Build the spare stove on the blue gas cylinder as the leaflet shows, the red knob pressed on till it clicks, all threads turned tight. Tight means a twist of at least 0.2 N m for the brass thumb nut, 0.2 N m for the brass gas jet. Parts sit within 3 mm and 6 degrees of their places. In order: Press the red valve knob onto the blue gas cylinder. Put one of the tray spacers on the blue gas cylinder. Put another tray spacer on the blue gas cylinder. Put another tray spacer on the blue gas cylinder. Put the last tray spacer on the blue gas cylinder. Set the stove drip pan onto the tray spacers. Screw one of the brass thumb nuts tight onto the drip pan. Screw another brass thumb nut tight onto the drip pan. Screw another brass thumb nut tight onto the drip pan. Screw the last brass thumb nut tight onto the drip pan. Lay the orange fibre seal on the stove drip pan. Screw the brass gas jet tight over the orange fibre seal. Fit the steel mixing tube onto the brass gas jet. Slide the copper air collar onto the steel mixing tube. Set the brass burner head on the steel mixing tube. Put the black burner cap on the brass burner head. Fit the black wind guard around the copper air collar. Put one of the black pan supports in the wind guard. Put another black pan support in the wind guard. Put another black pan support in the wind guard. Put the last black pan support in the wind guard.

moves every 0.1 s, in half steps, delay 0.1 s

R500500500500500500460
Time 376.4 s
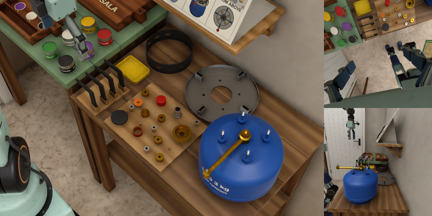C555 R435714448500600500568500427138e419604371

R509508501500500500460
R521522505500500500460
R540542508500500500460
R554560513500498500460
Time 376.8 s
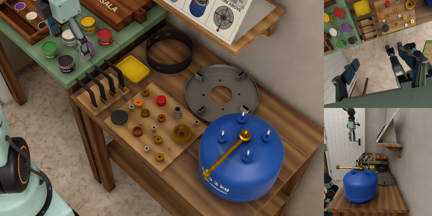C555 R438717449500600500568500427111e419604373

R564572516500498500460
R568574517500498500460
R568574515502500499470
R568574515
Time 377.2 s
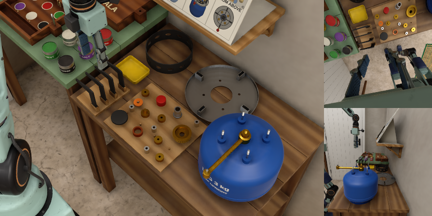C555 R452733452499600499569500428053e423609386

R568574515502498499500
R568574517
R568574517
R566572515
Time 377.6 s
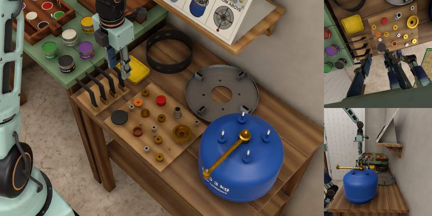C555 R467749455499600499570500428045e431618400

R568574515501498497500
R567572517
R567572517502498499500
R566572515
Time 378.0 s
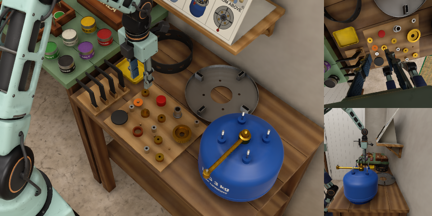C555 R482766459499600499570500429045e442630411

R558568512
R543556511
R528544506
R512532504
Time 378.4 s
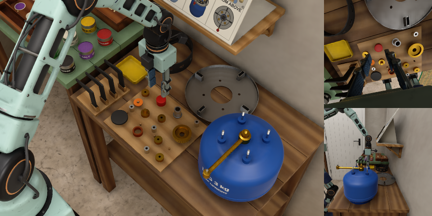C555 R493780461499600499571500429045e453643417

R503520501
hold
hold
hold
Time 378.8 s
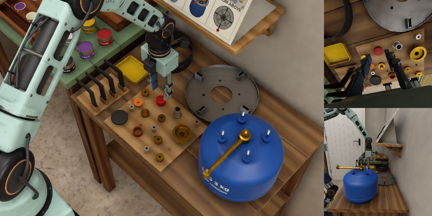C555 R494783461500600500571500429045e455647418

hold
R500516500500498500500
R499532498
R501542497
R500544500
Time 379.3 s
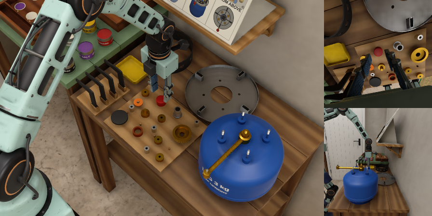C555 R494787461499600500571500430045e456649419

R500536500
R499526498
R500512500
hold
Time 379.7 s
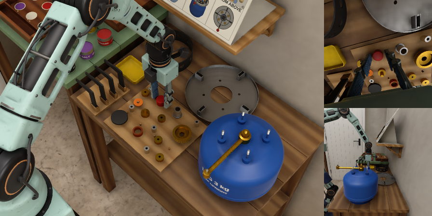C555 R494795461499600499571500430045e458655422

hold
R500498500500500500460
R500500500500500500460
R500500500500500500460
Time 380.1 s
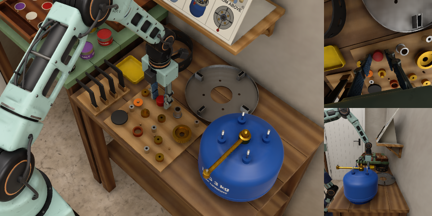C555 R494795461499600500571500430044e458655421

R500500500500500500465
hold
hold
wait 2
R500478500
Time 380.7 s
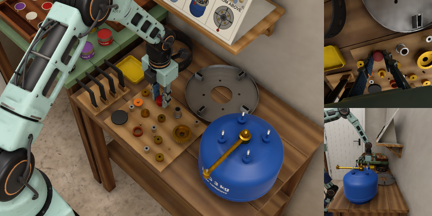C555 R494795461500600500571500430030e458655422

R501454497
R506434483
R512428463
R519430439
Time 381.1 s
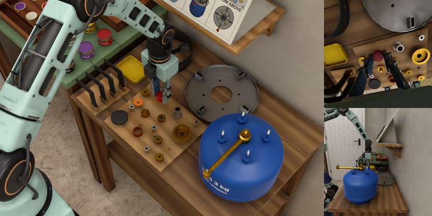C555 R495786460500600500571500430030e456648418

R524436422
R527438415
R529438414
R528440416e494448446
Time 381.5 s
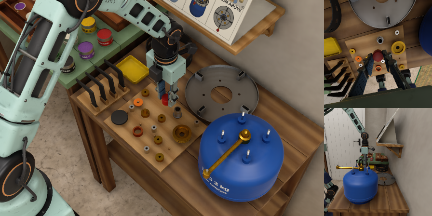C555 R500771444500600501571500430030e457633406

R528440416
R529438414
R530438411
R528440412
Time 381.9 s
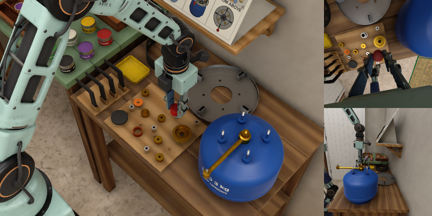C555 R506758426500600500571500430030e456622393

R527442413
R530446409
R531450407
R532458404
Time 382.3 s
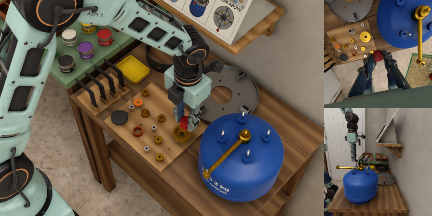C555 R512745406500600500571500430030e454614380

R533464406
R531474409
R532482411
R524498429
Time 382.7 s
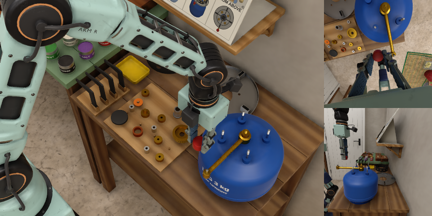C555 R520737383499600500571501430030e454610368

R517512450
R509522473
R503524490
R499516498
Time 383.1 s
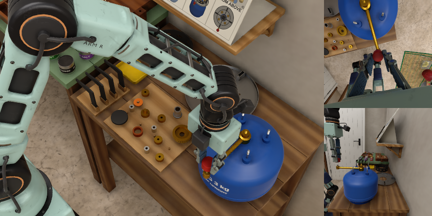C555 R523739374499600500571501430030e456611366

hold
R500500500
hold
hold
R499504503
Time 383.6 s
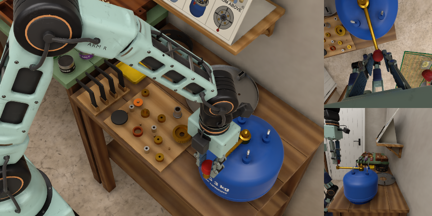C555 R523741374499600500571500430030e457612367

R499508503
R501510502
R500510500
R500510500
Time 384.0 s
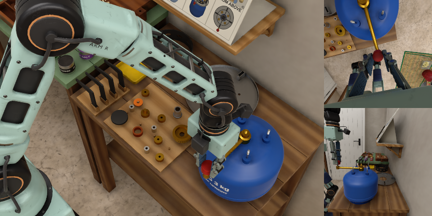C555 R523742374499600500571500430030e459612367

R500510500
R500510500
R500508500
R501510502
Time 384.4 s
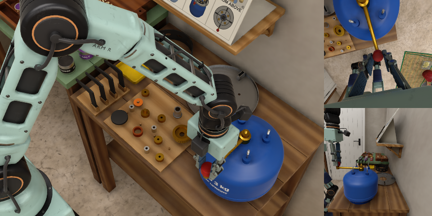C555 R523744374499600500571500430030e459613368

R501510502
R501512502
R501516502
hold
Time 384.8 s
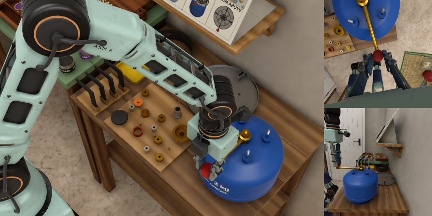C555 R523745374499600500571500430030e460613368

R503514501
R503510501
R503506501
R503502501
R503498501
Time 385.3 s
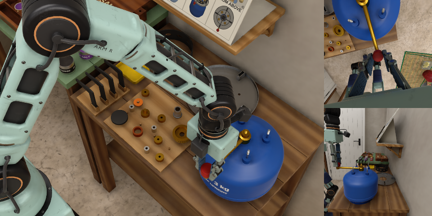C555 R523745374499600500571500430030e460613368

hold
hold
R503500501500500500511
hold
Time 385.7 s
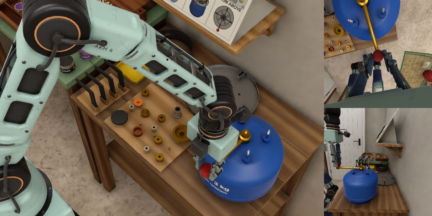C555 R523745374499600500571500430030e460613368

R500502500
R498498501
R498480501
R499460503
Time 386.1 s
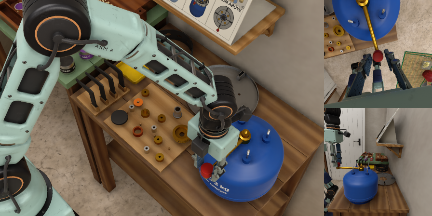C555 R523745374499600500571500430041e460613368

R491456521
R482464543
R473480570
R465494588500500500487
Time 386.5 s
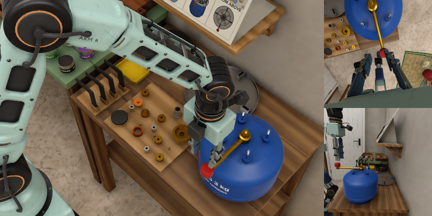C555 R520736381500600500571500430041e454610367

R463504600
R464508602
R470518599
R478530598
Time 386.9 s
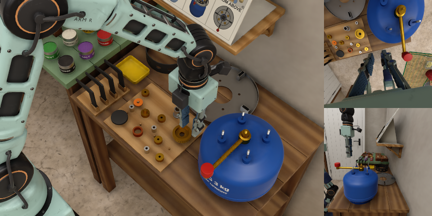C555 R513737402500600499571500430028e450610374

R486546593
R496556585e522540562
R506570577
R518580568
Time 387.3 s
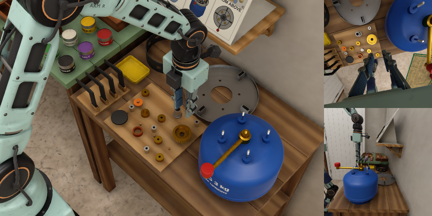C555 R510748422499600499571500430028e454617386

R527586554
R532588544
R534590538
R534590534
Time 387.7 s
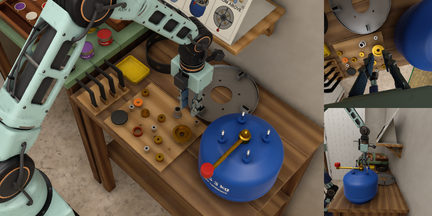C555 R516767433499600499571500430028e463631399

R529578525
R524568519
R517548511
R508532503501502497500
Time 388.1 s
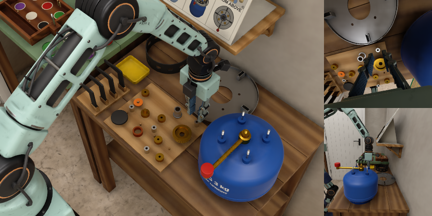C555 R521783439499600499571500430028e472646406

R502514499
R500504500
hold
hold
R500518500
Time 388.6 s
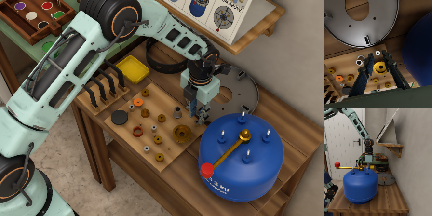C555 R522786439500600500571500429028e473650407

R500538500
R500540500
R498530501
R497516499
